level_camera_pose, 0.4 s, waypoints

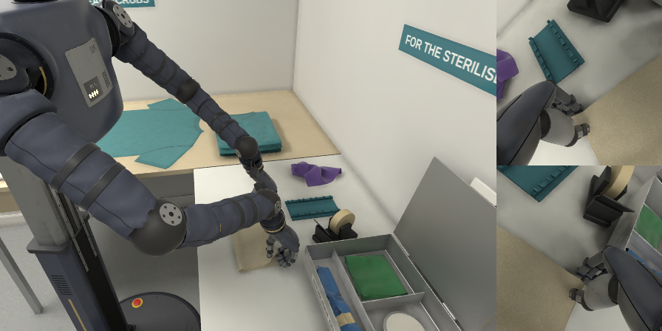R 66 735 638, -33 94 -1, 92 33 20, 10, tips 15 36 125, 21 60 126, 4 61 125, -13 62 123, -29 62 110. L 27 735 846, -32 94 -10, -94 -33 -10, 8, tips 15 -35 125, 21 -56 127, 4 -59 125, -13 -60 122, -28 -60 110. Base. Camera 1611, -1 56 83, 100 1 0
R516684410467594499592533520010t500500500i500500500m500500500r500500500l500500500 L507684462468594490406467490008t500500500i500500500m500500500r500500500l500500500 B500500500

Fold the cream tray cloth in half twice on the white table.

R517684410485599501596514524027t500490500i500507499m500507500r501506498l501508499 L508684461487599494401486491027t500509499i500488499m500493500r500492499l501490499
